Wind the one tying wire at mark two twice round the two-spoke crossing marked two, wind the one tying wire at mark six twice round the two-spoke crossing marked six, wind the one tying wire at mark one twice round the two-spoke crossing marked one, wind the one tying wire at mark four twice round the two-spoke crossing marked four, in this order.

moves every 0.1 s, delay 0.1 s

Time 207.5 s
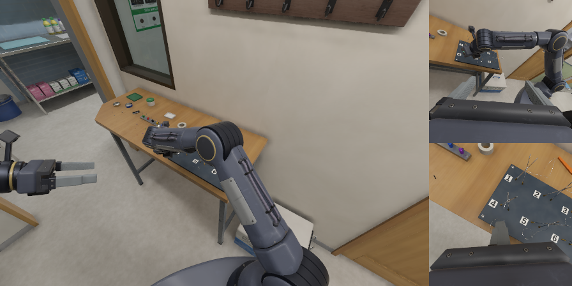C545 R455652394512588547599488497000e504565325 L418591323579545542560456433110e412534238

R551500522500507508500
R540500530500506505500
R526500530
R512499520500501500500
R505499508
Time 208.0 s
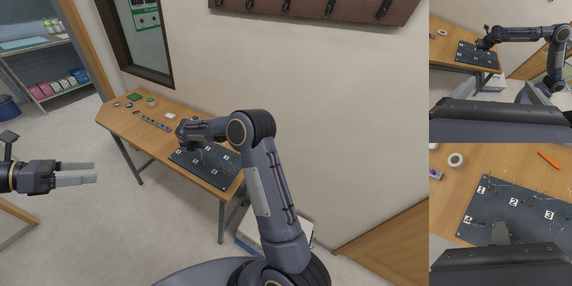C545 R476653405506589545599500487000e520561329 L417591323579545542560456433110e412534238

R501499500
hold
R501500499500500500534
hold
hold
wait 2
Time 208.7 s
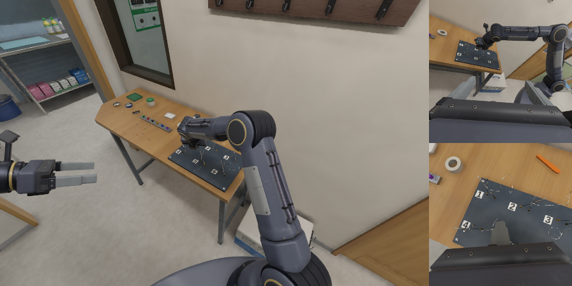C545 R478653407506589545599500486000e520562330 L418591323579545542560456433110e412534238

hold
hold
hold
R501498499
R501492498
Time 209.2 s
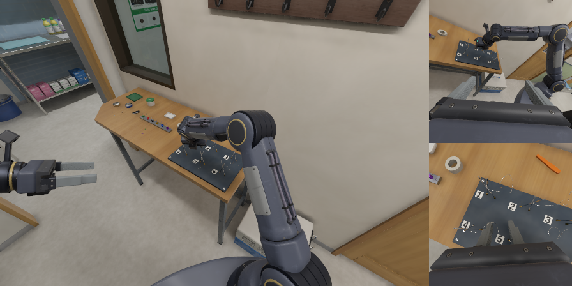C545 R478653407506589545599500486034e520562330 L418591323579545542560456433110e412534238

R500483496
R500472496
R500465497
R501472499
hold
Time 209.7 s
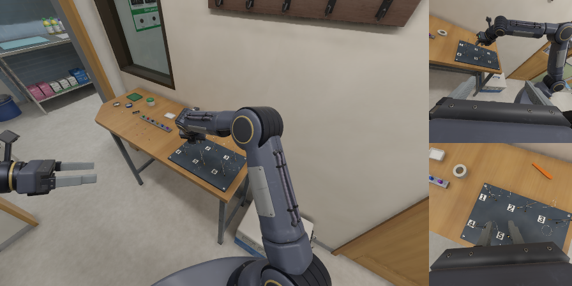C545 R477641406506589545599500486034e523557327 L418591323579545542560456433110e412534238

hold
hold
R501499499
R501498499500500500506
R501490498
R500478498
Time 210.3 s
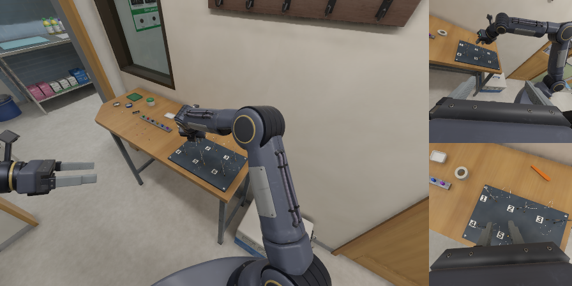C545 R477639406507589545599500486034e523556327 L418591323579545542560456433110e412534238

R497464494e506491493
R494455489
R490452482
R485457476
R484467475
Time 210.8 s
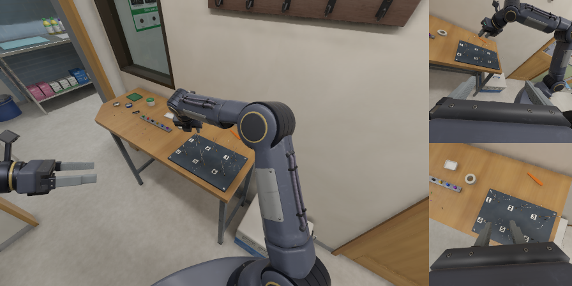C545 R474620401506589545599500486040e525551322 L418591323579545542560456433110e412534238

R487478479
R493489487
R498496494
hold
hold
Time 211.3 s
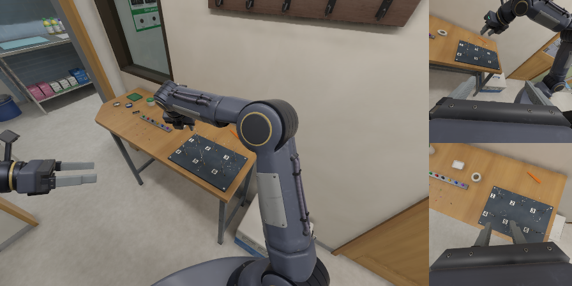C545 R469612394507589545599500486040e524547316 L418591323579545542560456433110e412534238

R511502503501500500480
R522506506503500500500
R534513510504500500500
R539518512505500500500
R541523513506500499500
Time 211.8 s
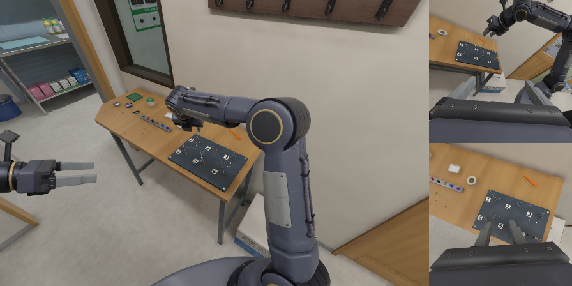C545 R478616397507587549599500486033e528545316 L418591323579545542560456433110e412534238

R540527512507500499500
R535531510507500499500
R532535509507499499500e506503505
R527539508507499499500
R523542506508499499500
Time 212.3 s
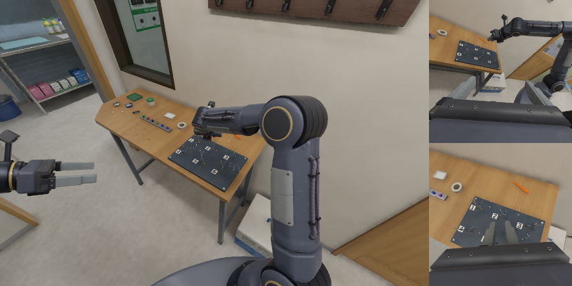C545 R496632403508580559599500487020e535544316 L418591323579545542560456433110e412534238

R517543504508500499500
R513543502508500499500
R507536501507500499500e469514508
R503526499506500500500e477513507
R502514499e487508504
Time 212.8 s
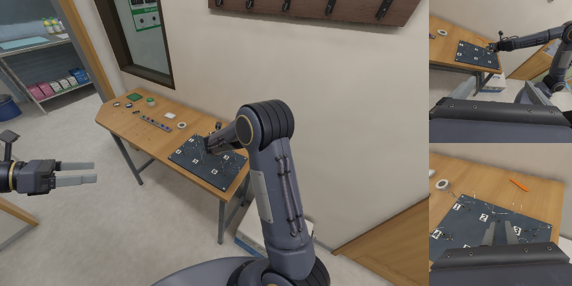C545 R503653405509572569599500488020e523550319 L418591323579545542560456433110e412534238

hold
hold
hold
R501487502
R502475506501501500500
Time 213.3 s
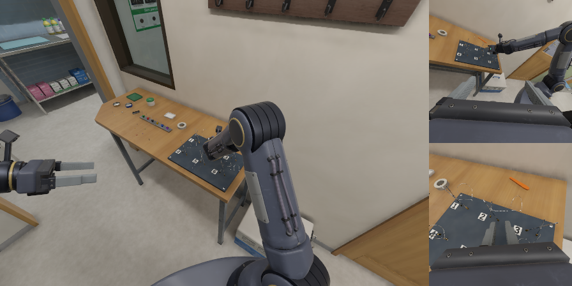C545 R503655405509571570599500487020e520551320 L418591323579545542560456433110e412534238

R505464517501502500500
R508464529501503499500
R511471542501504500500
R512483549502504500500
R513497551502503500500
